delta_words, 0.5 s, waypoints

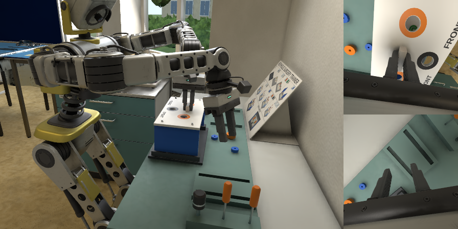R 164 320 630, 22 95 -20, -66 0 -75, 40. L 68 331 866, 0 100 0, -98 0 20, 11. Base. Camera 496, 1 39 92, 100 -2 0

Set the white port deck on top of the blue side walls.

R right 0 L left 1 down 5 tipaway 0 open 15
